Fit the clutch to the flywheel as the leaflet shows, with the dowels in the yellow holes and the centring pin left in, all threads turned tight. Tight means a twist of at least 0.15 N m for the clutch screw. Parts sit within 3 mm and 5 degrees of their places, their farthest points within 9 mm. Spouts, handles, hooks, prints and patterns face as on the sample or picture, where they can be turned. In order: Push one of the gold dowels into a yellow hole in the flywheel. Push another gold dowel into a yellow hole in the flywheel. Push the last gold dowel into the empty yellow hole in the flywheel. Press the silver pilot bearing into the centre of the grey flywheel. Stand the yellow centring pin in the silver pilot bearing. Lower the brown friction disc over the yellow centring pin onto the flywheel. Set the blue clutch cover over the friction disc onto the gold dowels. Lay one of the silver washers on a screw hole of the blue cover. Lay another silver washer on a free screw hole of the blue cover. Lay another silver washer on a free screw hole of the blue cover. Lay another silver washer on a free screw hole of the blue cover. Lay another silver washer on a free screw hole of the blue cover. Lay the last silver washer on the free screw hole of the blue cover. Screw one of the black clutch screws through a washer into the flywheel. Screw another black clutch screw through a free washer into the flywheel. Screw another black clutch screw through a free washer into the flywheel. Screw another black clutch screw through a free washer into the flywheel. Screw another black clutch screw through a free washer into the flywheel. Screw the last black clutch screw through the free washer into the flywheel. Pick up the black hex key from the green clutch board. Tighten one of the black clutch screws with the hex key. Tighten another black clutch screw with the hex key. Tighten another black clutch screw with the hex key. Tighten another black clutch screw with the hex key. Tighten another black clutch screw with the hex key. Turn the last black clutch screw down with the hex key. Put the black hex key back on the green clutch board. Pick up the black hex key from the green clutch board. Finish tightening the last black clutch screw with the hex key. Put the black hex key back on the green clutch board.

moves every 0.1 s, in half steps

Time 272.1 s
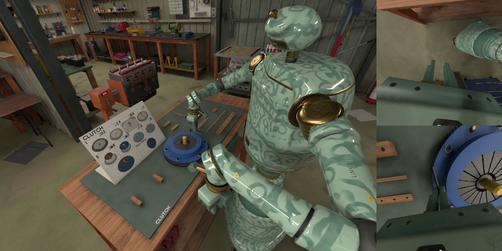C536 R500664469499600499449498414005e546616525 L512633328499600501578500562021e567581280

R495500491499534498500
R494500492498534501500
R494500492498534501500
R494500492500534500500
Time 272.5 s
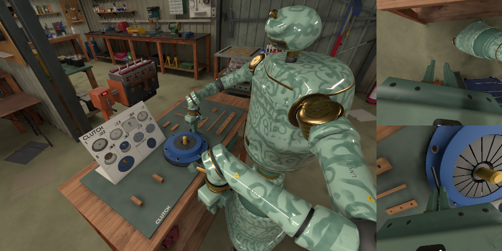C536 R498664468498600499429498429005e544615524 L512633328499600501578500562021e567581280

R492500494500534500500e495506491
R492500494498536501500
R490500495498536501500
R490500495500534500500
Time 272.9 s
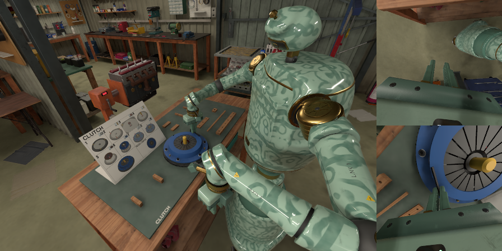C536 R497664467498600499414498449005e543616523 L512633328499600501578500562021e567582280

R495500497500522500500
hold
hold
R501500502500492500500
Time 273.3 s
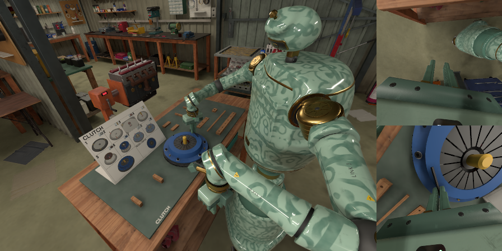C536 R496664466498600499411498454005e542616522 L512633328499600501578500562021e567581280

R503500503500484500500
R503498503500488500500
R501496502500494500500
R501494502
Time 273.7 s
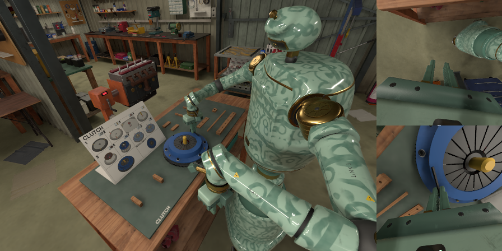C536 R497664467498600499416498446005e543616523 L512633328499600501578500562021e567581280

R503490500
R504478499500498500500
R507468496500494500500
R518468485500488500500
